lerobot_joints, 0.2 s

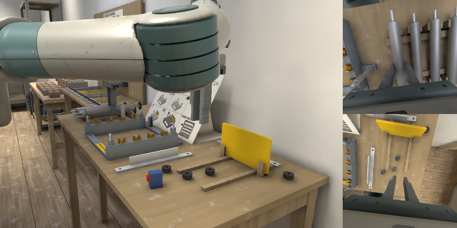R joints 89 74 -74 115 -84 103 53, 491 -446 194, 0 0 -100, -18 -98 0, 26. L joints 91 45 -98 93 -90 82 38, 650 291 63, 0 0 -100, 18 98 0, 33. Torso joints 672. Base. Camera -27 -907 375, 65 72 -24, 74 -67 1
{"right_j1.pos": 89.0, "right_j2.pos": 73.6, "right_j3.pos": -74.3, "right_j4.pos": 115.1, "right_j5.pos": -83.9, "right_j6.pos": 103.1, "right_j7.pos": 52.6, "right_grip.pos": 20, "left_j1.pos": 91.1, "left_j2.pos": 44.5, "left_j3.pos": -98.4, "left_j4.pos": 92.8, "left_j5.pos": -89.9, "left_j6.pos": 82.3, "left_j7.pos": 38.1, "left_grip.pos": 26, "t1.pos": 672.1, "forward.pos": 0.0, "left.pos": 0.0, "turn_left.pos": 0.0}

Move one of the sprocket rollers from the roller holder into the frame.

{"right_j1.pos": 88.9, "right_j2.pos": 73.7, "right_j3.pos": -74.3, "right_j4.pos": 115.1, "right_j5.pos": -83.9, "right_j6.pos": 103.1, "right_j7.pos": 52.5, "right_grip.pos": 20, "left_j1.pos": 95.0, "left_j2.pos": 44.5, "left_j3.pos": -96.5, "left_j4.pos": 93.2, "left_j5.pos": -87.0, "left_j6.pos": 86.8, "left_j7.pos": 33.8, "left_grip.pos": 17, "t1.pos": 672.4, "forward.pos": -0.1, "left.pos": -0.1, "turn_left.pos": 0.0}
